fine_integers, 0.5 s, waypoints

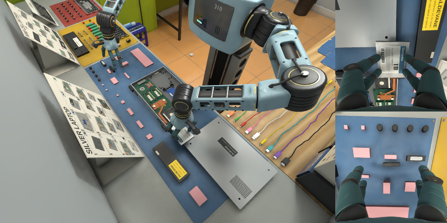R 464 -358 67, 17 0 -99, 1 -100 0, 112, tips 19 -66 131, 19 66 131, -19 65 131, -19 -66 131. L 458 224 78, 0 1 -100, 100 -5 0, 48, tips 18 34 131, 19 -30 131, -19 -30 131, -19 34 131. Base. Camera 703 467 750, -33 -44 -84, -78 62 -2
46393,-35804,6734,31301,112,2622,11170,1860,-6573,13125,1857,6578,13124,-1857,6545,13123,-1857,-6552,13120,45750,22409,7788,-22768,-21601,-91,4755,1845,3408,13052,1857,-2967,13061,-1857,-2962,13084,-1857,3404,13096,0,0,0

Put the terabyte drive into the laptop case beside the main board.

46422,-35780,6738,31326,113,2435,11170,1853,-6596,13116,1857,6588,13122,-1857,6563,13121,-1857,-6570,13119,39493,7434,7831,-22891,-21444,68,3294,1845,1404,12552,1857,133,11966,-1857,139,11891,-1857,200,12095,-4,6,6
